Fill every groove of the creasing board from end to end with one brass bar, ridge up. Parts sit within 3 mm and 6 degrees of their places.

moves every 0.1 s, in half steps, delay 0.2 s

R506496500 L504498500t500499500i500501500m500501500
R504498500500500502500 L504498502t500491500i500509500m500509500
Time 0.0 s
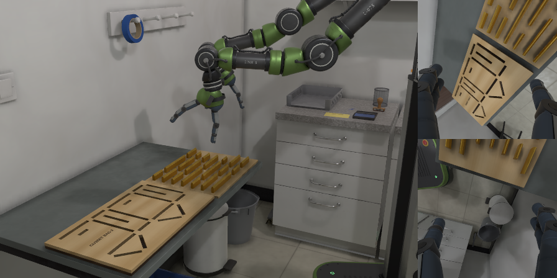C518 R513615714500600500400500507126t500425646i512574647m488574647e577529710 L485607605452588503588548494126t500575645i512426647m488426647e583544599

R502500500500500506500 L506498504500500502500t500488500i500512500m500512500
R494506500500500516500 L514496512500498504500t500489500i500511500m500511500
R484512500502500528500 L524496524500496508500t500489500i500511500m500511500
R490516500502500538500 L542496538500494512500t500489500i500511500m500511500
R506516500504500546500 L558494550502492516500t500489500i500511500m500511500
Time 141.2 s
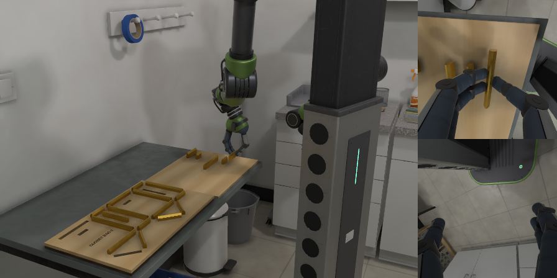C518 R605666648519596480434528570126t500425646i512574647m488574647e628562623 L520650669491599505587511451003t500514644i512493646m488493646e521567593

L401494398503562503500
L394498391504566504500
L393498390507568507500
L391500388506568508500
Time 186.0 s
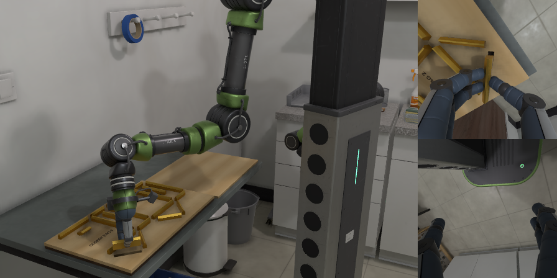C518 R605688647519596480434528570126t500425646i512574647m488574647e628585623 L444652505497599510532511406003t500510643i512489645m488489645e511590565

L503520500
L503520500
L503518500
L501514501500502500500
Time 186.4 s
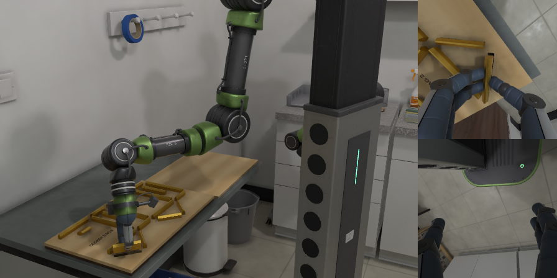C518 R605688647519596480434528570126t500425646i512574647m488574647e628585623 L444655505496599513531513406003t500510643i512489645m488489645e511590565

L501512501
hold
hold
hold
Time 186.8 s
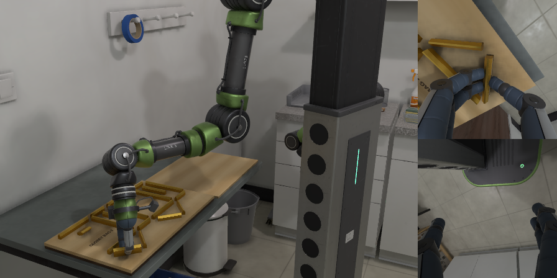C518 R605688647519596480434528570126t500425646i512574647m488574647e628585623 L444658505496599513530513406003t500510643i512489645m488489645e511590565

hold
Lt500489495i500511495m500512495
L501496501t500499500i500501500m500501500
L501490501t500501500i500499500m500499500
L501480501
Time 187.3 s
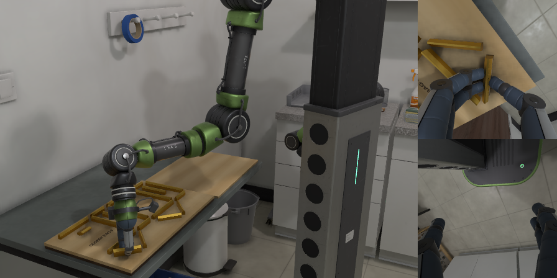C518 R605688647519596480434528570126t500425646i512574647m488574647e628585623 L444658505496599513530513406005t500511644i512488645m488489646e511590565

L501458499t500500499i500499499m500499499
L504436501t500502500i500498500m500498500
L514416511t500513501i500488501m500487501
L528404523t500522502i500479501m500479501
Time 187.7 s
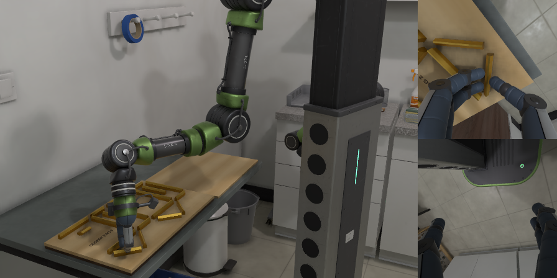C518 R605688647519596480434528570126t500425646i512574647m488574647e628585623 L445652505496599512530513406008t500512643i512487645m488487645e512590565

L537396531t500528502i500473501m500473501
L544396535t500529501i500471500m500471500
L540404534t500529500i500471500m500471500
L535420530t500527500i500475500m500472500
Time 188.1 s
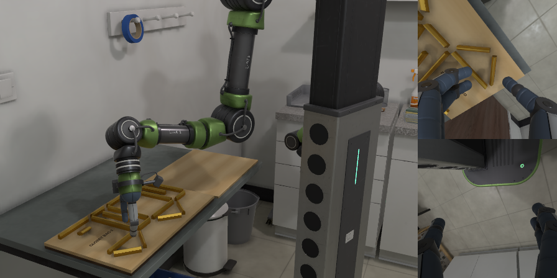C518 R605689647519596480434528570126t500425646i512574647m488574647e628585623 L449637509495599512530513406063t500541646i512460647m488460647e516591568

L524444521t500524500i500476500m500476500
L516466513m500484499
L508482506t500508499i500491499
Lt500503499
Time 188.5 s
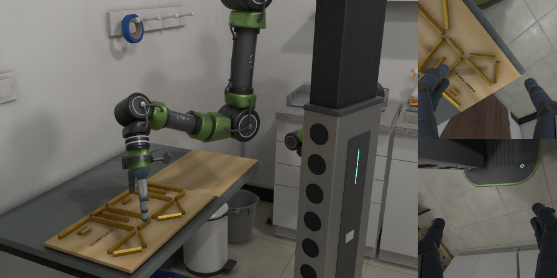C518 R605689648519596480434528570126t500425646i512574647m488574647e628585623 L454626513495599512530513406126t500572646i512429647m488429647e519591570

hold
hold
L494498503500504500500
L484500507499508499500
L465500516497522500500
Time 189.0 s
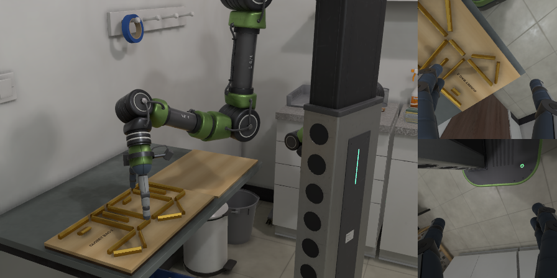C518 R605688647519596480434528570126t500425646i512574647m488574647e628585623 L454625513496599513530513406126t500575645i512426646m488427647e519591570

L445500524496536499500
L425498532494548500500
L412498537493556499500
L407498540492558500500
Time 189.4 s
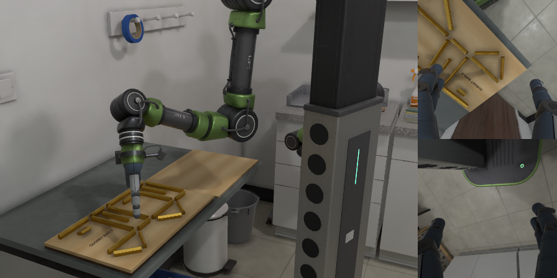C518 R605688647519596480434528570126t500425646i512574647m488574647e628585623 L447625516499599511514511402126t500575645i512426646m488427647e516591569

L405502541493560499500
L404518542492560497500
L404538542492562497500
L405566541490562499500
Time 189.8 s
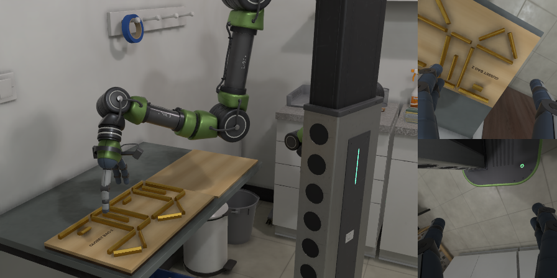C518 R605688647519596480434528570126t500425646i512574647m488574647e628585623 L431626522503600506481507402126t500575645i512426646m488427647e510590568

L409590540490560499500
L419606535492552500500
L435608531494544500500
L455590523496530501500
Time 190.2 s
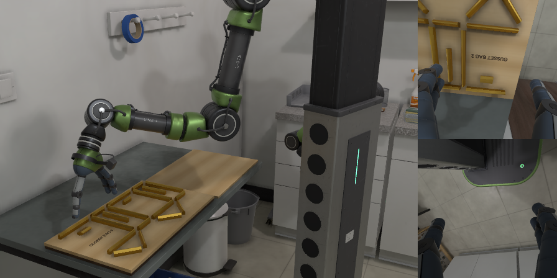C518 R605688648519596480434528570126t500425646i512574647m488574647e628585623 L416638528506600499450503413126t500575645i512426646m488427647e504589568

L475566514497520503500
L487538507
hold
hold
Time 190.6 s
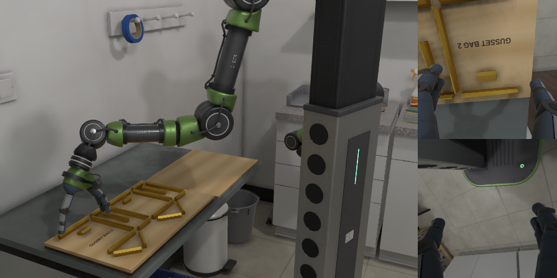C518 R605688647519596480434528570126t500425646i512574647m488574647e628585623 L410651531506600496438501421126t500575645i512426646m488427647e501589568

L503500500500500500500
L503498500
hold
hold
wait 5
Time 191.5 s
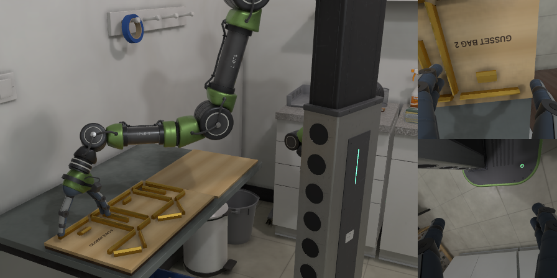C518 R605688648519596480434528570126t500425646i512574647m488574647e628585623 L410652531506600496438501421126t500575645i512426646m488427647e501589568

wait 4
Lt500491500i500509500m500509500
Lt500488500i500512500m500512500
Lt500488500i500512500m500511500
Lt500489500i500511500m500511500
Lt500489500i500511500m500511500
Lt500489500i500511500m500511500
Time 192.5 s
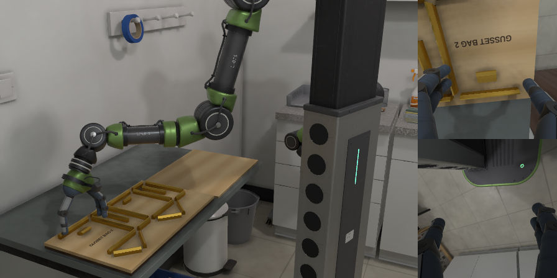C518 R605688647519596480434528570126t500425646i512574647m488574647e628585623 L410652531506600496438501421103t500561646i512441647m488440647e501589568

Lt500489500i500511500m500511500
Lt500489497i500512496m500511496
Lt500489492i500512491m500512491
Lt500488486i500513484m500513485
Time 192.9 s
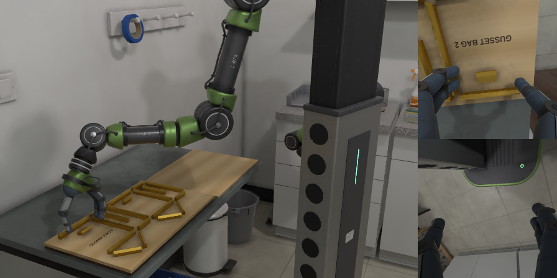C518 R605688647519596480434528570126t500425646i512574647m488574647e628585623 L410652531506600496438501421075t500547645i512455646m488455646e501589568

Lt500490489i500507492m500508492
Lt500493498i500503499m500504499
Lt500498496i500502497m500501496
Lt500496498i500503498m500502498
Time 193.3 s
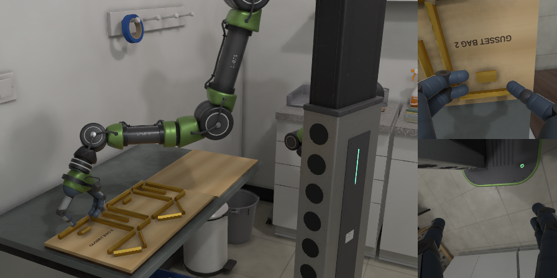C518 R605688647519596480434528570126t500425646i512574647m488574647e628585623 L410652531506600496438501421050t500534633i512467635m488467635e501589568

Lt500488494i500509496m500509496
Lt500501500i500499500m500499500
Lt500493495i500506496m500507496
Lt500505500i500497499m500497499
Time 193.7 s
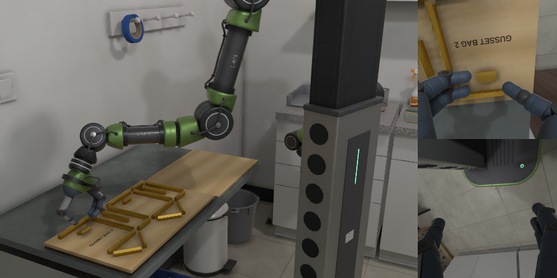C518 R605688647519596480434528570126t500425646i512574647m488574647e628585623 L410652531506600496438501421037t500526630i512472632m488472632e501589568

Lm500498499
hold
hold
Lt500501500
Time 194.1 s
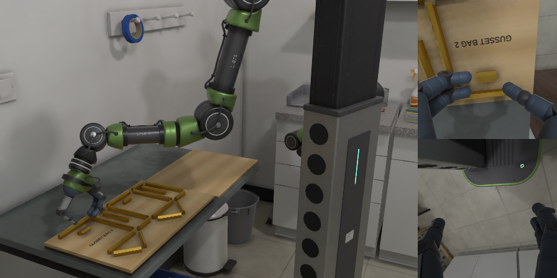C518 R605688647519596480434528570126t500425646i512574647m488574647e628585623 L410652531506600496438501421044t500531630i512470631m488470630e501589568

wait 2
L503504500
L503510500
L503520500
L500528500
L500534500
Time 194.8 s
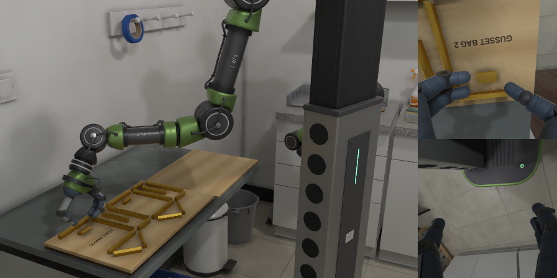C518 R605688648519596480434528570126t500425646i512574647m488574647e628585623 L410653531506600496438501421044t500532630i512470631m488470630e501589568

L500536500
L503536500
L503530500
L503522500
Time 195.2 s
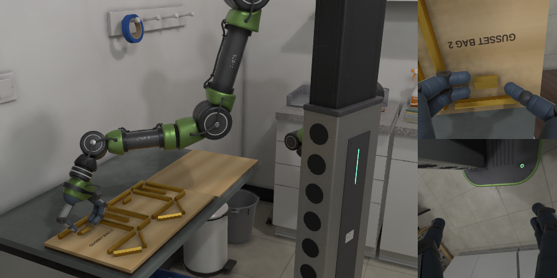C518 R605688647519596480434528570126t500425646i512574647m488574647e628585623 L410659531506600496438501421044t500532630i512470631m488470630e500588568

L503516500
hold
hold
hold
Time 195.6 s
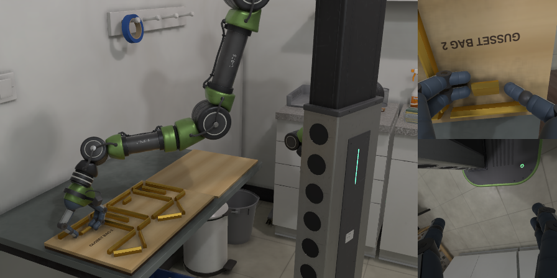C518 R605688647519596480434528570126t500425646i512574647m488574647e628585623 L410662531506600496438500421044t500531629i512470631m488470630e499588567

L503504503501500499500t500496500i500504500m500504500
Lt500495500
Lt500497499i500502499m500502499
Lt500495499i500504499m500504499
